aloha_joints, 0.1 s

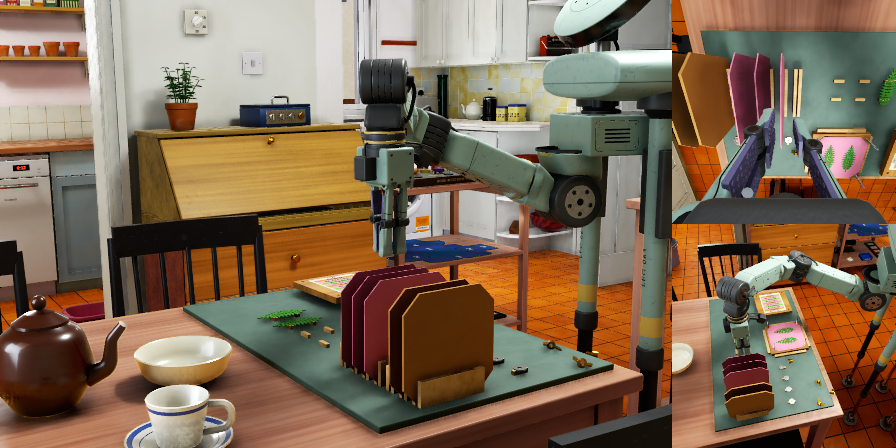R joints -5 112 -84 63 -72 106 -131, 691 382 962, -1 0 -100, 39 -92 0, 22. Torso joints 544. Base. Camera 946 1600 1199, -14 -98 -16, -99 15 -2
[-0.095, 1.959, -1.462, 1.093, -1.260, 1.843, -2.285, 0.18, 0.544, 0.000, 0.000, 0.000]

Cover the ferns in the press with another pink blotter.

[-0.110, 1.958, -1.468, 1.077, -1.273, 1.834, -2.292, 0.18, 0.544, 0.000, 0.000, 0.000]
